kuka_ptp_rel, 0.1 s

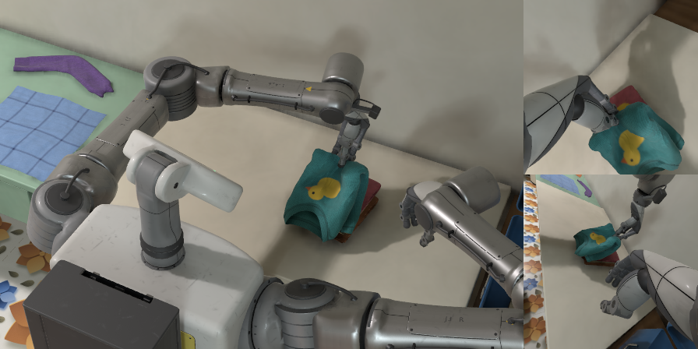R joints 73 103 -70 140 95 -43 12, 489 -307 963, 0 0 -100, 70 71 0, 37, tips 14 24 134, 25 77 135, 6 78 135, -11 78 132. L joints 90 22 -69 85 78 -89 71, 646 -93 931, -40 6 -92, -91 14 40, 0, tips 17 -42 135, 26 -55 136, 10 -58 137, -11 -51 131. Torso joints 606. Base. Camera -694 -507 2219, 66 30 -69, 43 -90 2

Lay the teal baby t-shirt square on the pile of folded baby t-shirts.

R: PTP_REL {A1 -0.45, A2 -0.10, A3 -0.31, A4 0.13, A5 -0.81, A6 0.46, A7 0.25}
R: GRIP(36.9)
L: PTP_REL {A1 -0.03, A2 -0.91, A3 -0.81, A4 -2.43, A5 0.79, A6 0.76, A7 -1.48}
SET_torso({t1 3.9})
